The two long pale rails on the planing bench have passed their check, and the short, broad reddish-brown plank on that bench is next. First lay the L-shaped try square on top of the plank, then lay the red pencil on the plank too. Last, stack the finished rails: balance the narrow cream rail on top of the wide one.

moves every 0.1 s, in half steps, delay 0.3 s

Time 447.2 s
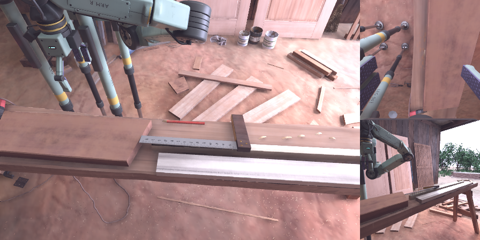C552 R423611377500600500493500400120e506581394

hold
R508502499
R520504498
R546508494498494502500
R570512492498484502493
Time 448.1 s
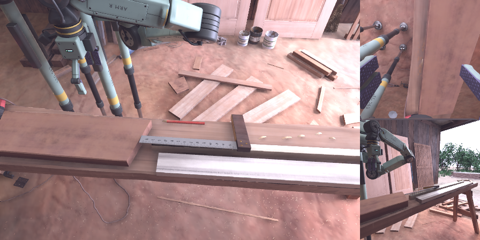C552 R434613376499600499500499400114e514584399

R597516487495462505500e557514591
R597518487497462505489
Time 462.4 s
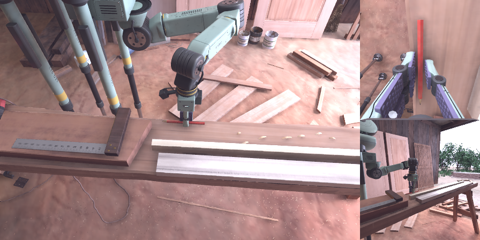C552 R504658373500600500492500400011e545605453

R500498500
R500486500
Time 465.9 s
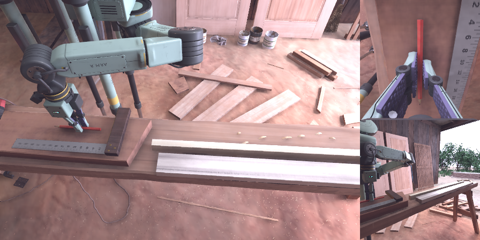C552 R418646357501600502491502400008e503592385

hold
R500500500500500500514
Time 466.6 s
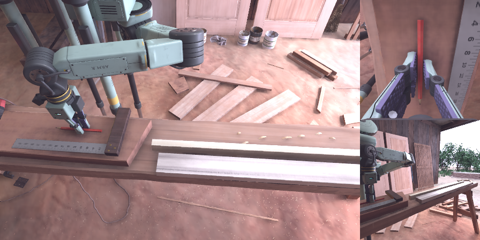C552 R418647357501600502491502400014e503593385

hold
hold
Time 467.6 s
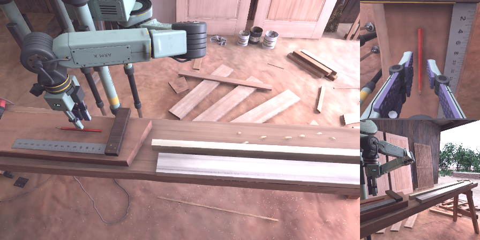C552 R423636357500600502491502400022e505589388

R614502490501500494500
R618504489499500492500
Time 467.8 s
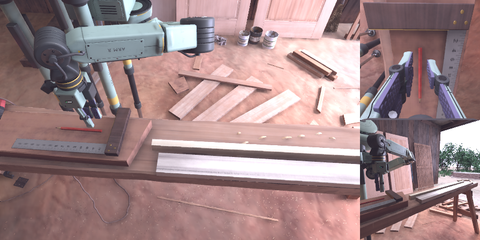C552 R435634355503600501491501400022e511588393

R616504488499498492500
R616504488499498492503
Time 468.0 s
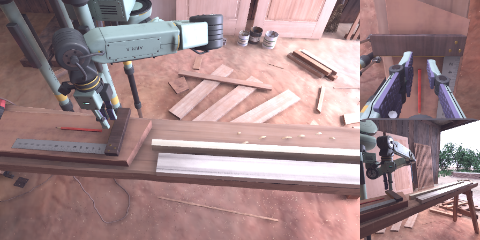C552 R447634354505600502491502400022e517590399

R614502488499500492500
R618502489501500492500e529488562
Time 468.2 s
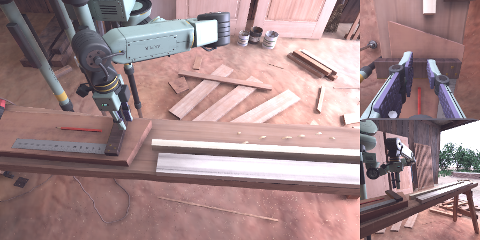C552 R459634353507600501492501400022e523591405

R616502490501500492500e523482559
R616502488499500492500
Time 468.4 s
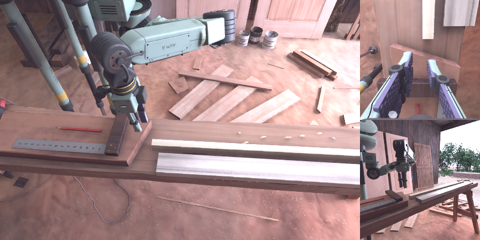C552 R471635352509600500492501400025e528593411

R616502488499500492500
R618502487499498492503
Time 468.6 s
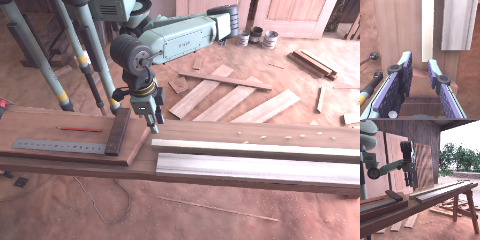C552 R483635351512599501492502400025e532592417

R616502488499498492500
R614502488499500492504
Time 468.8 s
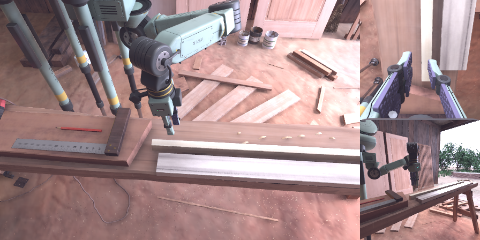C552 R495635349514599500492501400025e534592422

R616502488499500492500
R618502489498500490500
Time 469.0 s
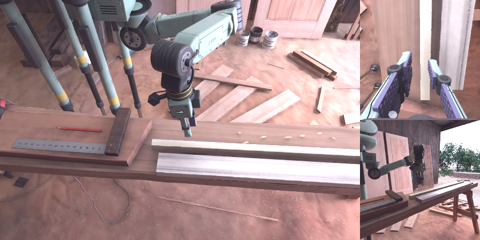C552 R507635348516599500493501400028e536593426

R616504488498500490500
R614502488497498492500
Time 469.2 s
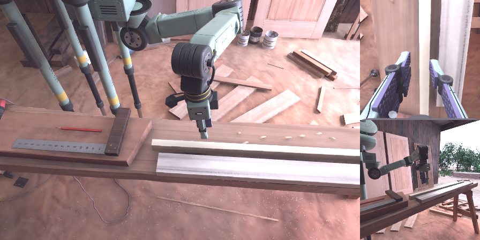C552 R519635347519598500493501400030e537594429

R614502488497498492500
R614502488499500492500
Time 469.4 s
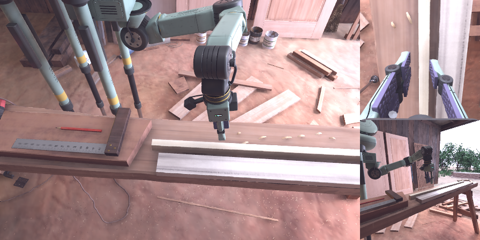C552 R532635346522598500493501400030e538594432

R615504486499500492500
R611508484499500492500
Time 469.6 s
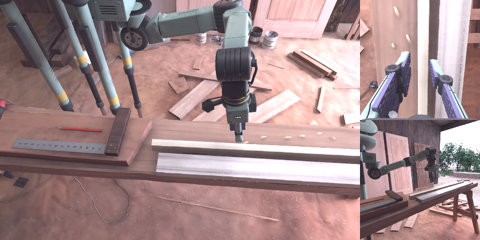C552 R543636345523597499494501400030e539595433

R603516488499500492500
R589524488
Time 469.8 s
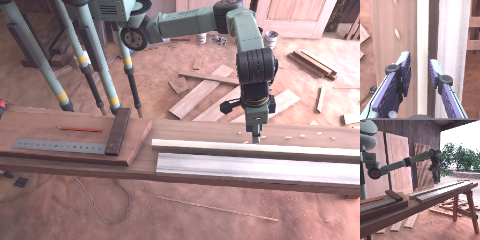C552 R556636344526597499494501400030e539595433

R557530492
R523530494
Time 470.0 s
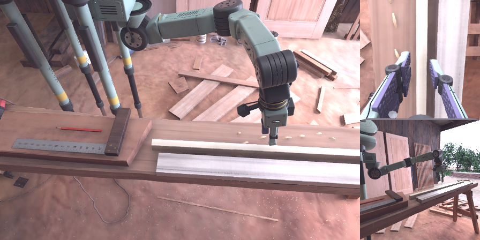C552 R567637342528596499494501400030e539596431

R503518495
R500506498
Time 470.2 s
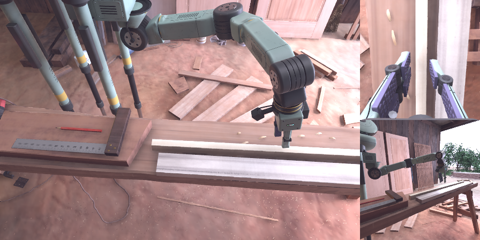C552 R576640342529596499494501400030e539598429

hold
hold
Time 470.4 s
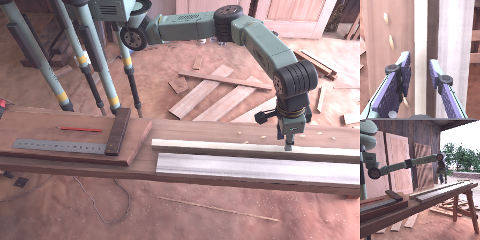C552 R578643341529596499494501400030e539600428

hold
hold
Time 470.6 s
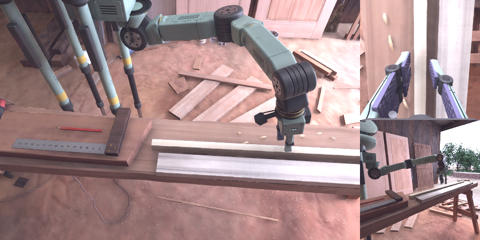C552 R578643341529596499494500400030e539600429

R502508500500500498504
R506520499
R510536498500500500500
R514546498
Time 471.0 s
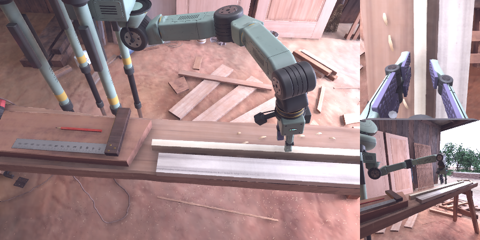C552 R577643341529596498494500400030e539600429

R512542500e507526503
R510530500e506524499
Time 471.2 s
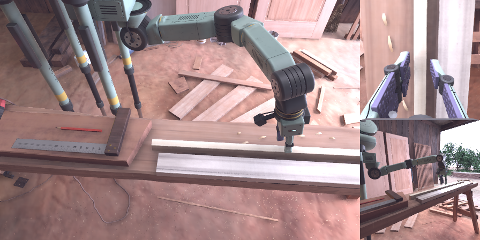C552 R578645341530595498494500400034e540601429

R506520499
R504514499
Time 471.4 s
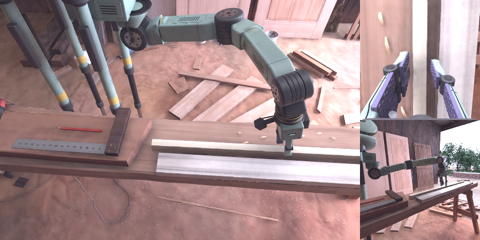C552 R579649341530595498494500400034e540603429

R502510500
hold
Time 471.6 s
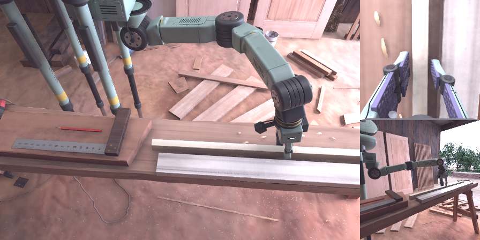C552 R580653341530595498494500400034e541606429

R500500500
hold
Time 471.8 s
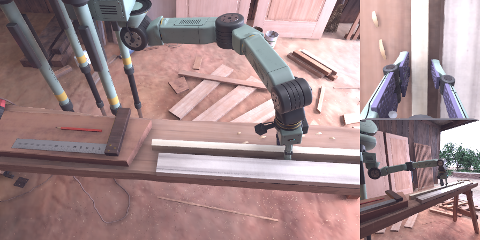C552 R581655341530595498494500400034e541607429

R500498500500500500478
R500500500
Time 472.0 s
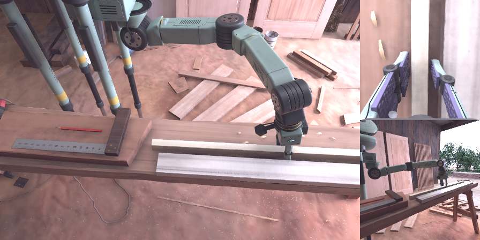C552 R581655341530595498494500400034e541607429

hold
hold
R500500500
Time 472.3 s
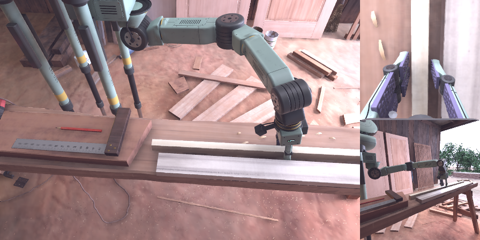C552 R581655341530595498494500400033e541607429

hold
R500498500
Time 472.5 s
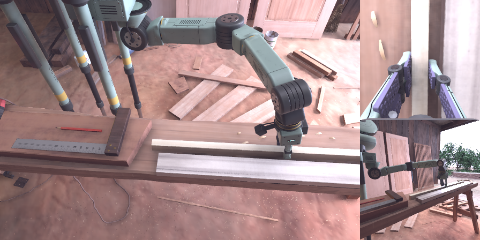C552 R581655341530595498494500400024e541607429

R500492500
R500480500
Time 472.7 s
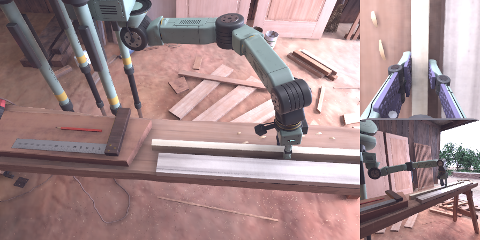C552 R581655341530595498494500400024e541607429

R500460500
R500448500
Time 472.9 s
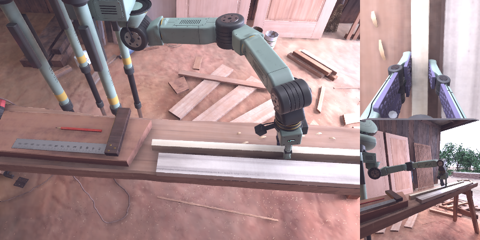C552 R581655341530595498494500400024e541607429

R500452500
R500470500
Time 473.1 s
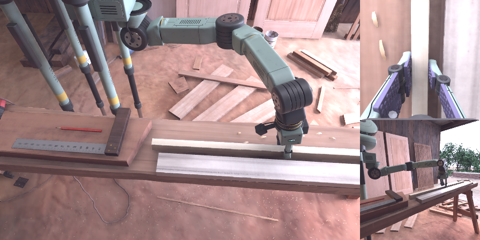C552 R581654341529596499494500400024e541606429

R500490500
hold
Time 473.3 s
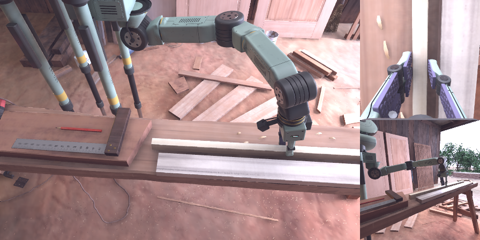C552 R581648341530596499494500400025e540604428

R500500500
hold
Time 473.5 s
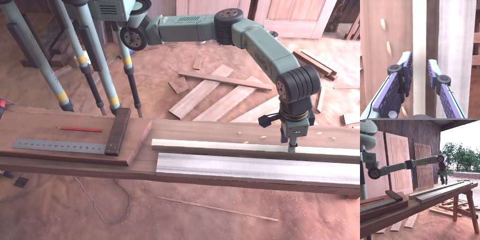C552 R581645341530595498494500400025e540602428

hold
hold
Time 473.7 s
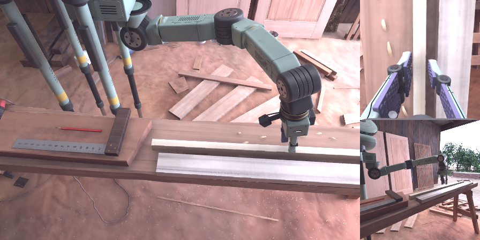C552 R581644341530595498494500400025e539602428

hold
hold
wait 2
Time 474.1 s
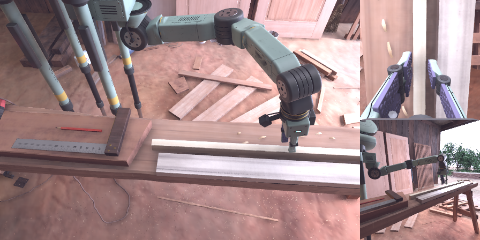C552 R581644341530595498494500400023e539602428

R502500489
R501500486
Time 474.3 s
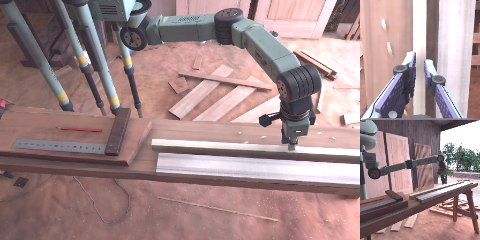C552 R581644341530595498494500400012e539602428

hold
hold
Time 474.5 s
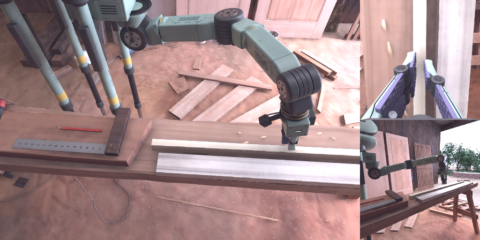C552 R581644341530595498494500400012e539602428

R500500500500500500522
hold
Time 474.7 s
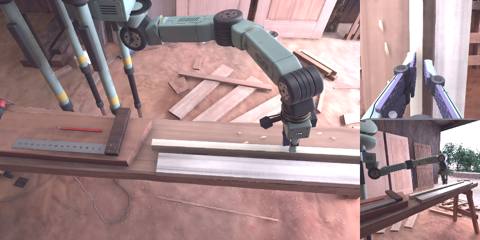C552 R581645339530595498494500400012e539602426

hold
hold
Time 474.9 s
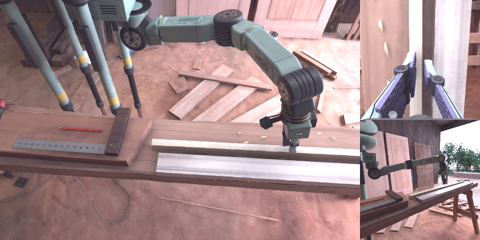C552 R581645339530595498494500400012e539602425

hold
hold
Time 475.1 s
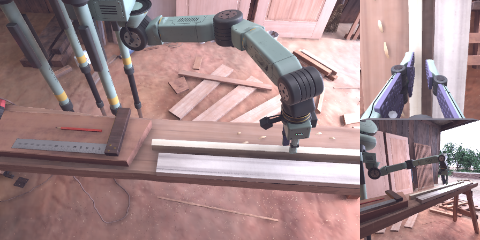C552 R581645339530595498494500400021e539602425

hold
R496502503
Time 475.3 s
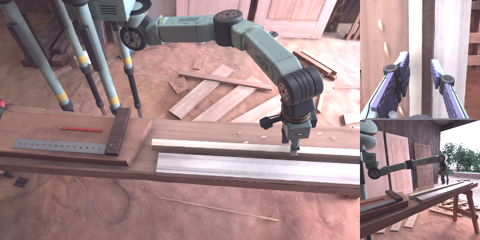C552 R581645339530595498494500400034e539602425

R489506508
R490520510
R495536509
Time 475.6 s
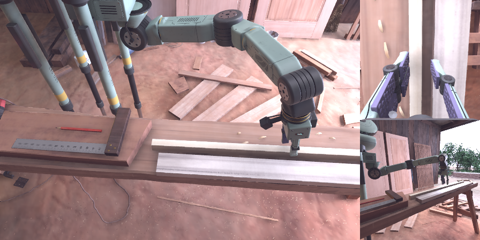C552 R581645339530595498494500400034e539602425

R501542506
R505536503
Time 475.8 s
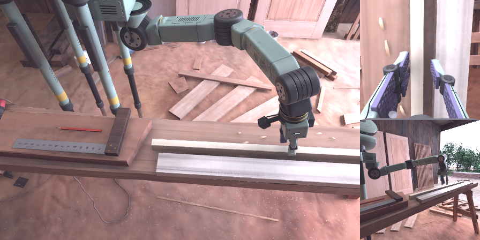C552 R580645340530595498494500400034e539602427

R506524501
R506518499
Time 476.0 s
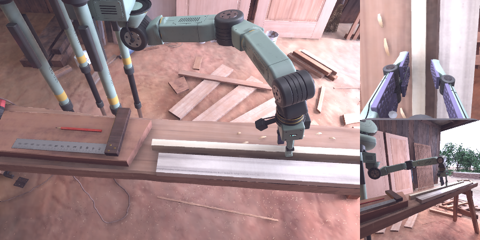C552 R580650341530595498494500400034e540603428

R504512499
hold
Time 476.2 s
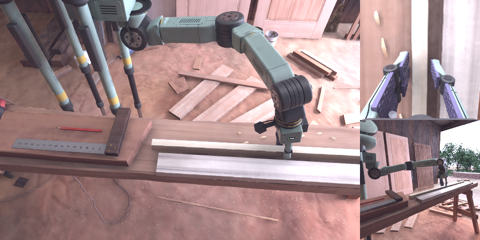C552 R580653341530595499494500400034e541605429

hold
R500500500500500500478
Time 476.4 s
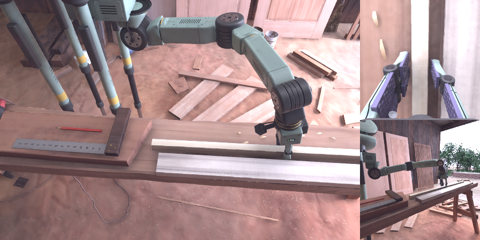C552 R581655341530595499494500400034e541606429

hold
hold
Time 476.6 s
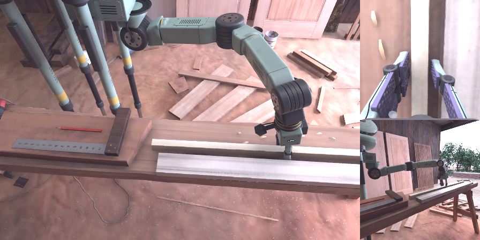C552 R581655341530595498494500400034e541607429

hold
hold
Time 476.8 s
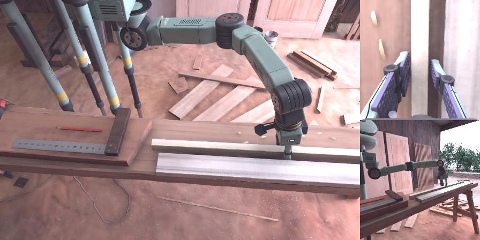C552 R581655341530595498494500400031e541607429

hold
hold
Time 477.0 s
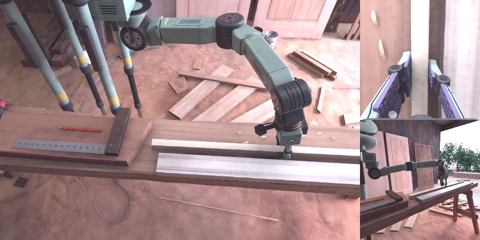C552 R581655341530595498494500400024e541607429

R500494500
R500484500
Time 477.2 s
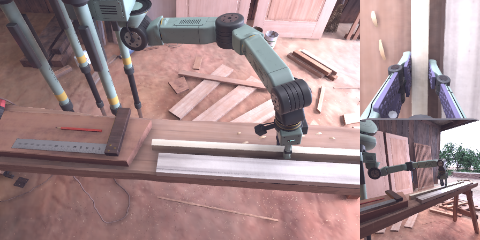C552 R581655341530595499494500400024e541607429

R500468500
R500450498
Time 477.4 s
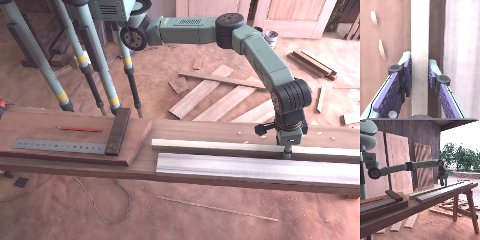C552 R581655341530595499494500400024e541607429

R500446498
R498458500
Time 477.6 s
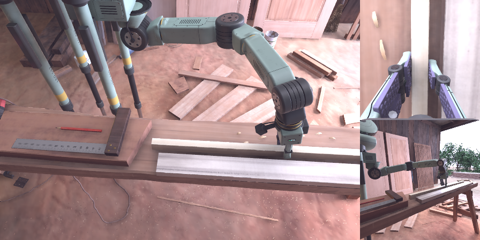C552 R581654341529596499494501400024e541606429

R500478502
R500490502500500498500
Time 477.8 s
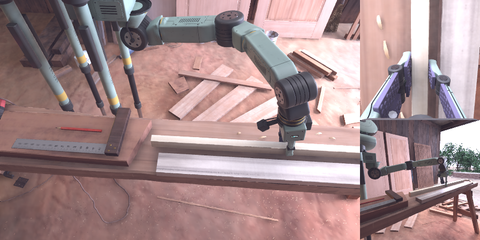C552 R581648341529596498494500400024e540604428

hold
hold
